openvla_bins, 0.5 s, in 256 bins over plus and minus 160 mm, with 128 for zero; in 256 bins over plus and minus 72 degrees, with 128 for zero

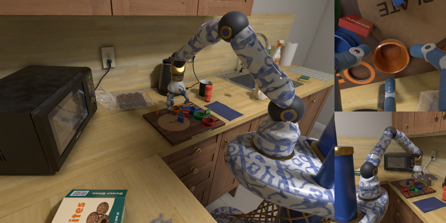R 43 -29 1037, -4 87 49, -98 -14 16, 64, tips 0 -40 146, 35 20 146, -35 20 146. Base. Camera 543, 4 -87 -49

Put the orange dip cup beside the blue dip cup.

128 134 131 128 128 128 92 128 132 128 123 126 127 132 125 128 128 128 128
